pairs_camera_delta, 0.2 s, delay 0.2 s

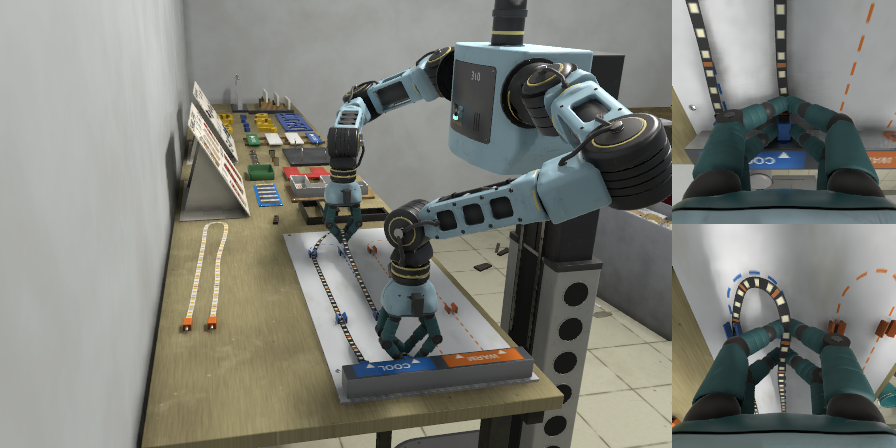R 15 25 1409, -1 94 33, 98 -6 19, 0, tips 18 -2 129, 19 7 130, -19 3 131, -19 -6 130. L 114 209 968, 0 94 34, 98 -6 19, 0, tips 18 7 127, 19 -3 126, -19 -12 130, -19 13 130. Base. Camera 542, 1 -94 -33

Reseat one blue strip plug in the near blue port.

R: position x=+0 y=+0 z=+0 rotation rx=+0.1 ry=+0.0 rz=+0.1 thumb thumb_x=+0 thumb_y=+27 thumb_z=-19 index index_x=+0 index_y=-40 index_z=-36 middle middle_x=+0 middle_y=-40 middle_z=-38 ring ring_x=+0 ring_y=+40 ring_z=-35 | L: position x=+0 y=+1 z=-6 rotation rx=-0.2 ry=-0.1 rz=+0.1 thumb thumb_x=+0 thumb_y=-21 thumb_z=-13 index index_x=+0 index_y=+29 index_z=-23 middle middle_x=+0 middle_y=+39 middle_z=-29 ring ring_x=+0 ring_y=-41 ring_z=-31 | base forward=+0 left=+0 turn_left=+0.0
